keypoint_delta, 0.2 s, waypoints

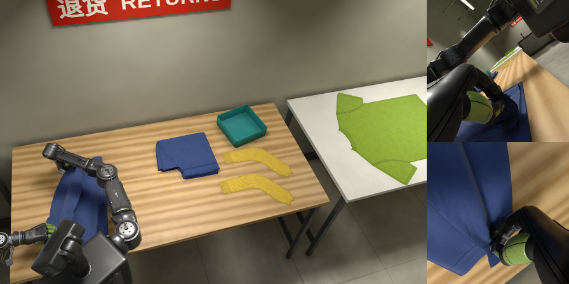R -585 1618 1164, 58 59 56, -64 76 -14, 0, tips 18 45 122, 22 60 126, 5 56 125, -12 52 122, -28 54 109. L -565 1609 738, 63 75 20, -72 66 -22, 0, tips 15 -45 121, 20 -59 125, 5 -59 125, -13 -53 122, -28 -54 109. Base. Camera 1673, 6 77 64, 100 -8 0

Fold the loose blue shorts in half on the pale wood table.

R494508497505491503506492503t501524487i498482493m500492497r500500500l500500500 L492508497505494503504494502t504477488i500518493m500509496r500501500l500500500 B500500500
